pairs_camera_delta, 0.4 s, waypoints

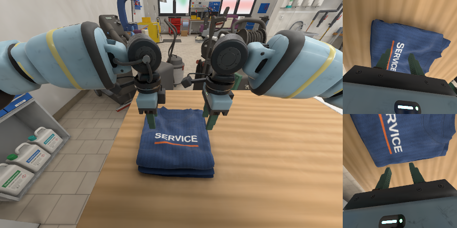R 124 21 393, 0 73 68, 1 -68 73, 49. L -62 18 396, 0 74 67, 1 -67 74, 48. Base. Head 0 42. Camera 435, 0 -74 -67

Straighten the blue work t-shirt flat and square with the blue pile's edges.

R: position x=-13 y=+120 z=-32 rotation rx=-0.5 ry=+0.0 rz=+0.0 | L: position x=-16 y=+116 z=-28 rotation rx=-0.2 ry=+0.0 rz=+0.0 | base forward=+0 left=+0 turn_left=+0.0
